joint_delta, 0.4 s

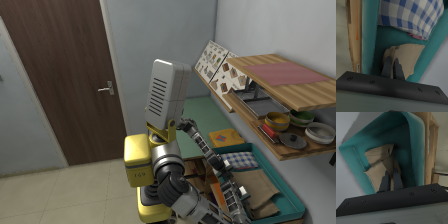R joints 55 31 -96 103 16 -71 0, 463 -93 830, 60 0 -80, -80 0 -60, 9. L joints 50 32 -89 104 14 -73 -5, 458 94 832, 60 0 -80, 80 0 60, 8. Torso joints 483. Base. Camera -12 -647 1826, 11 84 -53, 99 -16 -5

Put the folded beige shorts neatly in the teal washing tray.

R498502502495521510492496 L507499491494519506501497 B500500500
